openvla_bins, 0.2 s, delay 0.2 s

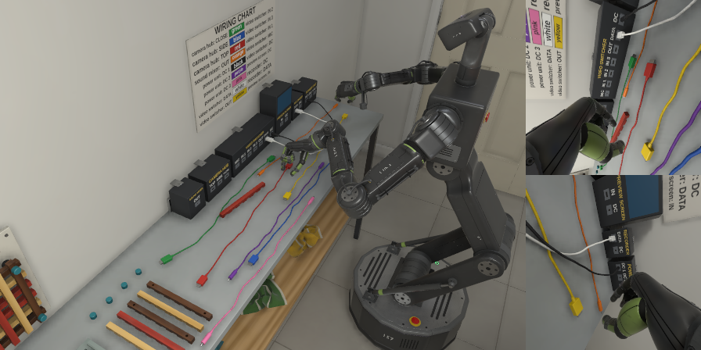R 374 -342 2015, 14 23 96, -97 -16 18, 15, tips 15 25 124, 15 68 125, 6 43 74, -10 40 66, -21 39 60. L 92 -19 1607, -42 90 13, 75 43 -51, 16, tips 15 -25 125, 15 -68 125, 6 -44 75, -10 -40 66, -21 -39 60. Base. Camera 1911, -1 -78 -62

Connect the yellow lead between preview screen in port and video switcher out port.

133 140 136 126 137 134 41 128 128 128 128 128 128 128 128 128 128 128 128 128 128 128 127 148 127 129 119 119 42 128 128 128 128 128 128 128 128 128 128 128 128 128 128 128 128 128 128
